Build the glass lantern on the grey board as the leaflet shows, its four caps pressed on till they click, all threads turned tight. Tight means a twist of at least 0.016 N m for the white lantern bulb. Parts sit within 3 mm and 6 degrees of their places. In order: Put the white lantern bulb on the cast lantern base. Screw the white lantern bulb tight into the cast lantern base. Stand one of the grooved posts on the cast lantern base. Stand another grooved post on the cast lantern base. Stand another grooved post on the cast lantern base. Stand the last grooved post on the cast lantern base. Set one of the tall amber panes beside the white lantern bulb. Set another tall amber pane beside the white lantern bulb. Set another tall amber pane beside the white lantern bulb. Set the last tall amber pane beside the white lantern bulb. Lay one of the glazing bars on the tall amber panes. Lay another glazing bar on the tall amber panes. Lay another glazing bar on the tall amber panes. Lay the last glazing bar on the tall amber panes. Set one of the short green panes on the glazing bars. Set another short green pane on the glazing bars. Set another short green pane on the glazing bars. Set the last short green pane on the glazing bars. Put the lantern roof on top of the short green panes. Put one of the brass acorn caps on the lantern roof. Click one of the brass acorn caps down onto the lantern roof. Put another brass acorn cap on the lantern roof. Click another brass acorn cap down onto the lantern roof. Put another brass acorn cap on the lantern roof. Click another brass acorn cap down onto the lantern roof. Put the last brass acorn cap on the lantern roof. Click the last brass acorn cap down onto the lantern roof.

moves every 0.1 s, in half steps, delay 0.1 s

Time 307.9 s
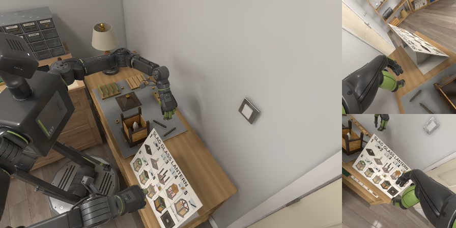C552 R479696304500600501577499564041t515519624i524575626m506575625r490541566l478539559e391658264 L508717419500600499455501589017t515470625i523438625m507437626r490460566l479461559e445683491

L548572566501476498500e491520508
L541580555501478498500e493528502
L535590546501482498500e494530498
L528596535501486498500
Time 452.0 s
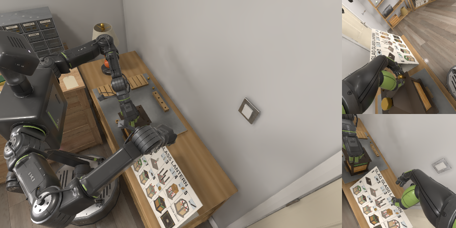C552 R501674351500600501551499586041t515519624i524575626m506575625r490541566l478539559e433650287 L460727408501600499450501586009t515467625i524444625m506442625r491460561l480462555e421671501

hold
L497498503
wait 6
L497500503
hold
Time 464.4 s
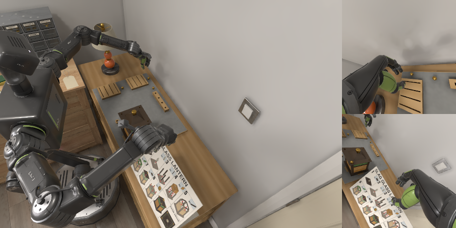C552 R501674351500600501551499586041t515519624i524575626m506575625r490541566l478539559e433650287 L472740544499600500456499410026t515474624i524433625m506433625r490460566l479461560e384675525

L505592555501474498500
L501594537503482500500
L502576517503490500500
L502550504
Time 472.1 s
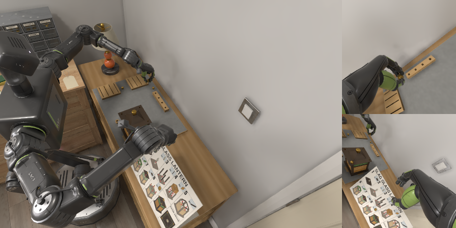C552 R501673351500600501551499586041t515519624i524575626m506575625r490541566l478539559e433650287 L480730496500600500408500462008t516466624i524444625m506441626r490459559l480462555e388673523

L506480390497550500500e530490488
L505482388499550502500e539486483
L504484390500550500500e542486480
L505486388500550500500
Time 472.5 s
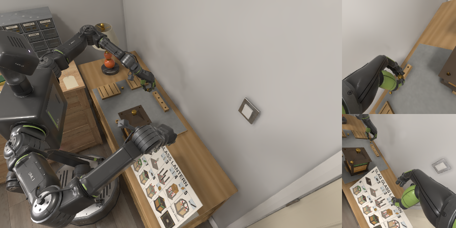C552 R501673351500600501551499586041t515519624i524575626m506575625r490541566l478539559e433650287 L481726471500600499400500500008t516466624i524444625m506441626r490459559l480462555e395671520

L505488388500550500500
L505490388498550499500
L503494387498552499500e559498458
L504496390500550500500e562498452
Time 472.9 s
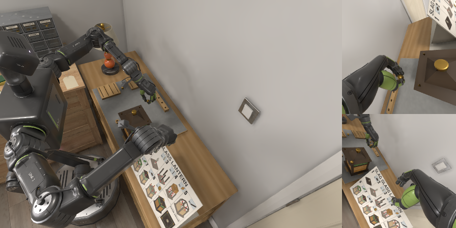C552 R501674351500600501551499586041t515519624i524575626m506575625r490541566l478539559e433650287 L482725449500600500406500534008t516466624i524444625m506441626r490459559l479462555e406669514

L504500396500548500500e558500449
L502506404497544500500e553508450
L500508436498530499500
L501510467498514499500
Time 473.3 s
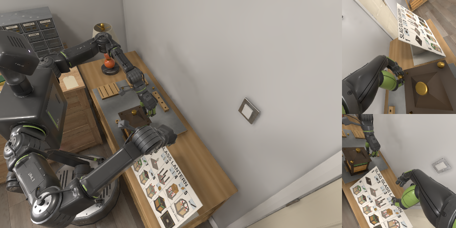C552 R501673351500600501551499586041t515519624i524575626m506575625r490541566l478539559e433650287 L483725424500600499426500568008t516466624i524444625m506441626r490459559l480462555e419669503

L499508489498506499500
hold
hold
L496498502
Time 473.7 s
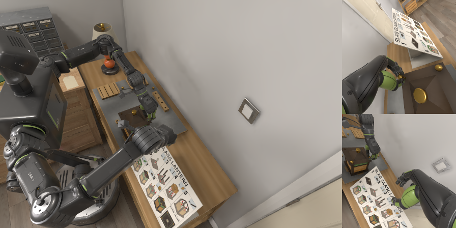C552 R501674351500600501551499586041t515519624i524575626m506575625r490541566l478539559e433650287 L484727421501600499430501571008t516466624i524444625m506441626r490459559l480462555e422671500

hold
hold
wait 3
L496498505
L498500506
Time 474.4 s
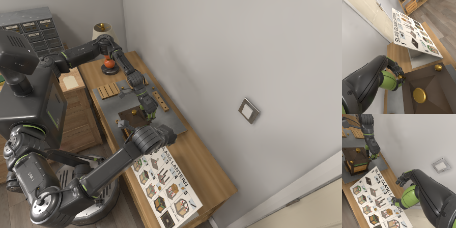C552 R501674351500600501551499586041t515519624i524575626m506575625r490541566l478539559e433650287 L483727421500600499429501571008t516466624i524444625m506441626r490459559l480462555e422671501

hold
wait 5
L497498500
L497502497
L498504496
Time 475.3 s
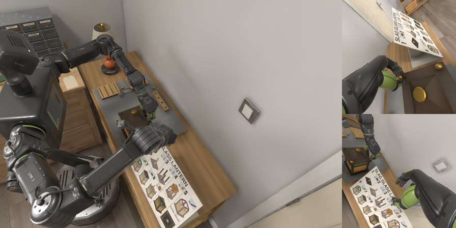C552 R501674351500600501551499586041t515519624i524575626m506575625r490541566l478539559e433650287 L483727422501600499429501571008t516466624i524444625m506441626r490459559l479462555e421671501

L499506494
L498504496
L497502497
L497502500
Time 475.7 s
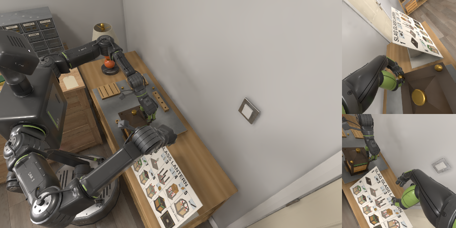C552 R501674351500600501551499586041t515519624i524575626m506575625r490541566l478539559e433650287 L484729420500600499429501571008t516466624i524444625m506441626r490459559l480462555e422672500

hold
L496502502
L497506500
L497508500
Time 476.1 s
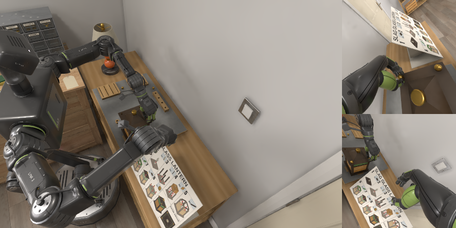C552 R501674351500600501551499586041t515519624i524575626m506575625r490541566l478539559e433650287 L483730420500600499429501571008t516466624i524444625m506441626r490459559l480462555e422672500

L499508502
L499506502
L497498500
hold
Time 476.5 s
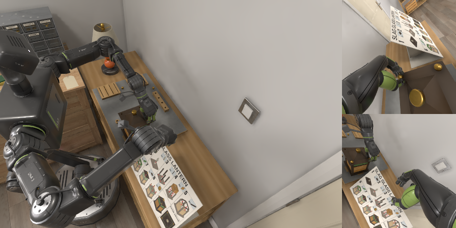C552 R501674351500600501551499586041t515519624i524575626m506575625r490541566l478539559e433650287 L484731420501600499429501571008t516466624i524444625m506441626r490459559l480462555e422673500

hold
hold
L497498503
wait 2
Lt500493498i499503499m500504499
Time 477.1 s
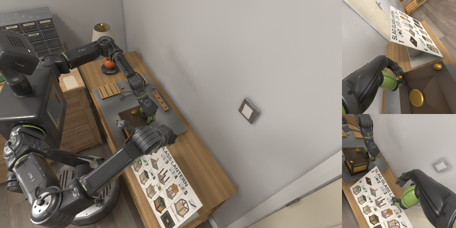C552 R501674351500600501551499586041t515519624i524575626m506575625r490541566l478539559e433650287 L483731420501600499429501571008t516466624i524444625m506441626r490459559l479462555e422673500

Lt500498500i500501500m500501500
Lt500501500i500499500m500499500
Lt500503500i500497500m500497500
Lt500504500i500495500m500495500
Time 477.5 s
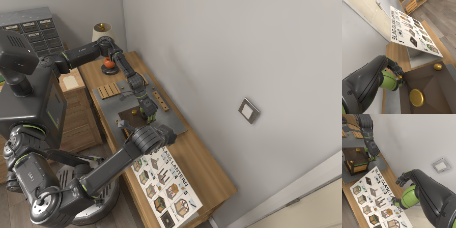C552 R501674351500600501551499586041t515519624i524575626m506575625r490541566l478539559e433650287 L483731420501600499429501571010t516467625i524444625m506440627r490459559l479462555e422673500

hold
Lt500501500i500496500m500497499r500500501l500500501
Li500497500m500499499r500500503l500500503
Lr500500504
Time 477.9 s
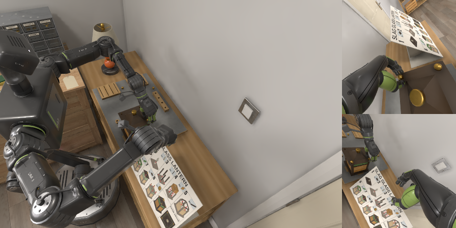C552 R501674351500600501551499586041t515519624i524575626m506575625r490541566l478539559e433650287 L483731420500600499429501571019t516470625i524438625m506435626r490460560l479462555e422673500

Lm501501500r500500504l500500503
Ll500499502
Lt499500500r500500502
Lr500500502l500499501
hold
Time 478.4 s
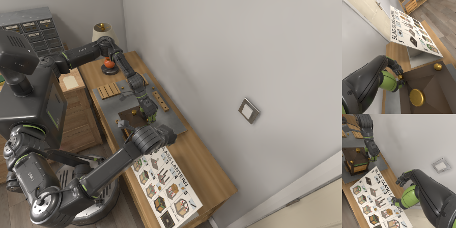C552 R501674351500600501551499586041t515519624i524575626m506575625r490541566l478539559e433650287 L483731420500600499429501571019t515470625i524437625m507436626r491460565l479461559e422673500

hold
L499490502
L497484503
L497480503
L497482503
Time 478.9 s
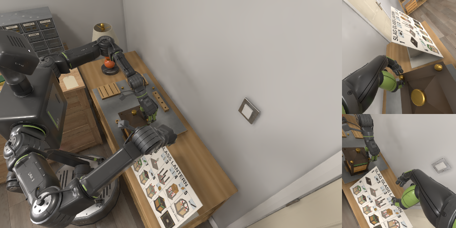C552 R501674351500600501551499586041t515519624i524575626m506575625r490541566l478539559e433650287 L484729421501600499429501571019t515470624i524437625m507436626r491460566l479461559e422673500

hold
hold
hold
Lt500495500i500505500m500506500
hold
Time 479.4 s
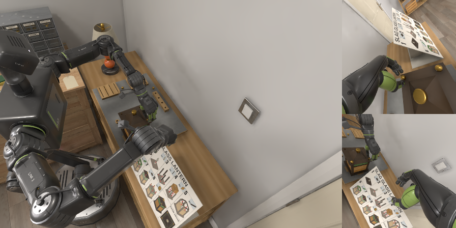C552 R501674351500600501551499586041t515519624i524575626m506575625r490541566l478539559e433650287 L484727421501600499429501571019t515470625i524437625m507436626r491460566l479461559e422672500

Lt500495500i500505500m500506500
L497496500t500497499m500502499
L497498500t501489496i499505498m499506497r499500499l500500499
Lt500497499i499502499m500503499r499500500l500501500
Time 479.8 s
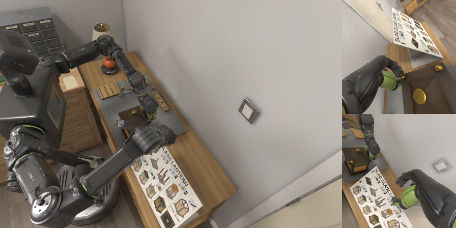C552 R501674351500600501551499586041t515519624i524575626m506575625r490541566l478539559e433650287 L484727421500600499429501571007t515465624i524442625m507443626r491460566l479461559e422672500

L497502500t501492498i499504499m500505499r500500498l500500498
Lt501489496i499506498m500506498r500500497l501500497
L497502503t501489496m499505498
Lt501493497i499503499m499504498r500500497l501499497
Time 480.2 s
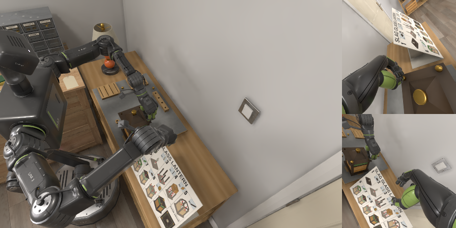C552 R501674351500600501551499586041t515519624i524575626m506575625r490541566l478539559e433650287 L484727421501600499429501571000t516457622i523446624m506447624r490460564l479461558e422672500

Lt500500501i500500501m499500500r500500497
Lt500502501i500499501m500499501l500500498
L497504500t499507503i501498501m501495502r500500503l500501502
Lt499508503
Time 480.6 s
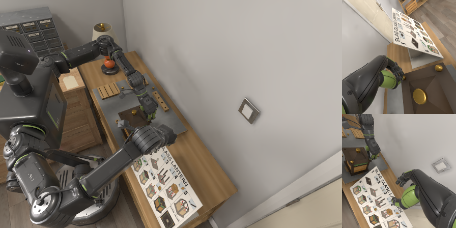C552 R501674351500600501551499586041t515519624i524575626m506575625r490541566l478539559e433650287 L484727421501600499429501571000t515456622i523446625m505448624r490460561l479460555e422672500

L497498503t499509503r500500503
Lt500508502i500499500r500500502l500500502
Lt500507502r500500502
Lt500501500l500500502
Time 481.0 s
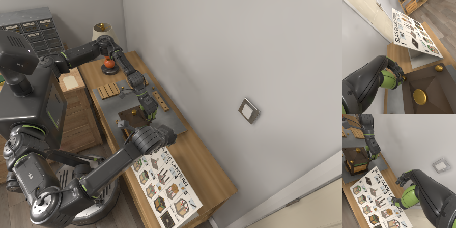C552 R501674351500600501551499586041t515519624i524575626m506575625r490541566l478539559e433650287 L484727421500600499429501571005t515464625i524444625m506444625r490460564l479461557e422672500

Lt500498499
Lt500497499r500500501
L497498500
L497498500t500499500
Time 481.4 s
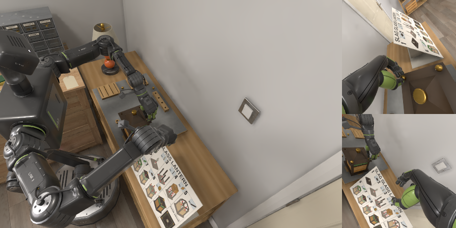C552 R501674351500600501551499586041t515519624i524575626m506575625r490541566l478539559e433650287 L484727421501600499429501571005t515464624i524444625m506444625r490460566l479461559e422672500

L496498499
hold
hold
hold
L499502502
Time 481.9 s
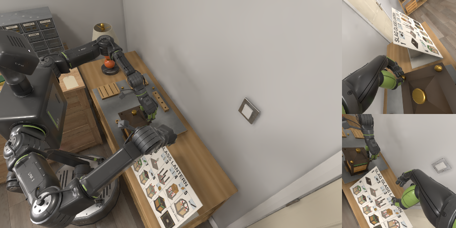C552 R501674351500600501551499586041t515519624i524575626m506575625r490541566l478539559e433650287 L483728421501600499429501571004t515463624i524444625m506444625r490460566l479461559e422672500

L499508502
L496512502
L496514502
L496514502500500500500
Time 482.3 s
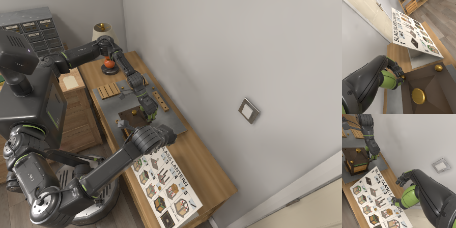C552 R501673351500600501551499586041t515519624i524575626m506575625r490541566l478539559e433650287 L484728421501600499429502571005t515463624i524444625m507443625r490460566l479461559e422672500

L497516503
L497516503m500502499
L496518502t501499500
hold
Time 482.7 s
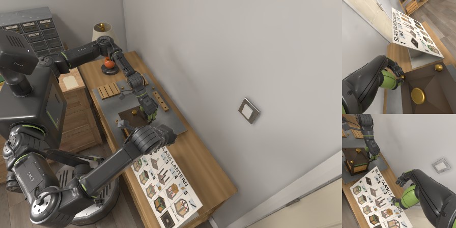C552 R501674351500600501551499586041t515519624i524575626m506575625r490541566l478539559e433650287 L484729421502600499429502571005t514463624i524443625m507442626r490460566l479461559e422673500

Lm499503499
hold
hold
Lt501495499
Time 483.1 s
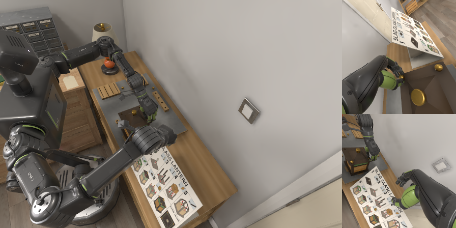C552 R501674351500600501551499586041t515519624i524575626m506575625r490541566l478539559e433650287 L484730420502600499429502571008t515466625i524443625m506443625r490460566l479461559e422673500

L499498502500500500500t501502499i500494500m500495500
L497498503t501503499i500492500m501494500
L496502505502500501500t501504499i500492500m501493500
L495496503i500497500
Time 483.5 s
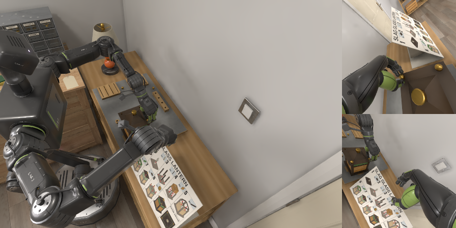C552 R501674351500600501551499586041t515519624i524575626m506575625r490541566l478539559e433650287 L484730421501600499429502571013t515467624i524438625m506439625r490460566l479461559e422673500

L496486502t500502500m500499500
L496484502499500502500i500501500
L497486500t499500500i500501500
L499488502
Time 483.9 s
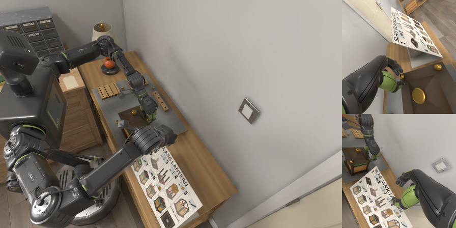C552 R501674351500600501551499586041t515519624i524575626m506575625r490541566l478539559e433650287 L483728421500600499429501571020t516471624i524435625m506436625r490460566l479461559e422673500

L499488502
L497492503
hold
hold
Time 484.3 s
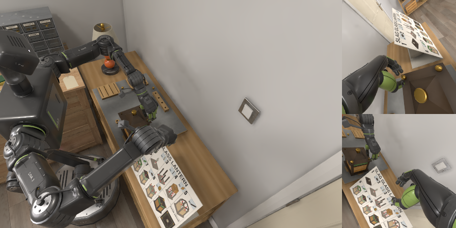C552 R501674351500600501551499586041t515519624i524575626m506575625r490541566l478539559e433650287 L483726421500600499429501571019t515470624i524436625m506436625r490460566l479461559e422672501

L497498500
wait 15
L499500502
L497502500
L497504500
L497502500501500498500
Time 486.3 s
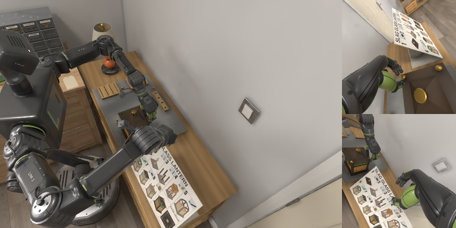C552 R501674351500600501551499586041t515519624i524575626m506575625r490541566l478539559e433650287 L483727421500600499429501571019t515470624i524436625m506436625r490460566l479461559e422672500

L499500502
hold
hold
L497498500
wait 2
Lt500496500i500505500m500504500
hold
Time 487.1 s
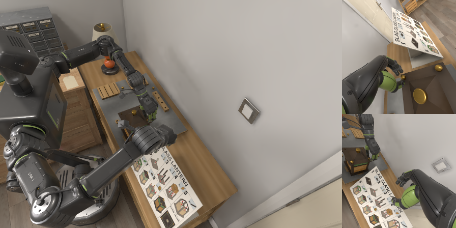C552 R501674351500600501551499586041t515519624i524575626m506575625r490541566l478539559e433650287 L484727421500600500429501571019t515470624i524436625m506436625r490460566l479461559e422672500

Lt500496500i500505500m500505500
Lt500496500i500504500m500505500
Li500503500
Lm500501500
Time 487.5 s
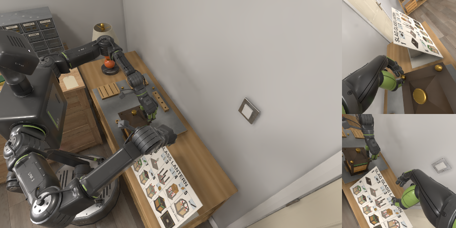C552 R501674351500600501551499586041t515519624i524575626m506575625r490541566l478539559e433650287 L484727421500600500429501571009t515466624i524442626m506442625r490460566l479461559e422672500

Lt501491497i499506498m500504498r500500498l500500499
L497500500t500498499i500502499m500502499r499500500l501500500
L497502500t501494498i499504499m500504499r500499498l500500499
L497504500t501492497i499504498m499504498r500500497l501500497
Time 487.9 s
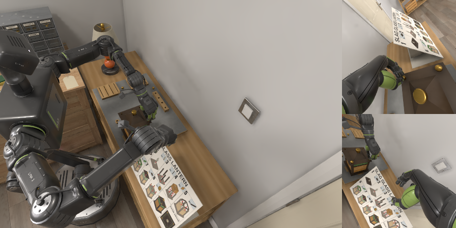C552 R501674351500600501551499586041t515519624i524575626m506575625r490541566l478539559e433650287 L484727421501600500429501571000t516459623i523447624m506446624r490460565l479461559e422672500

Lt500497499i499501500m500501500
Lr500500497
Lt500500501r500500497l500499498
L497504503t500499500l500499498
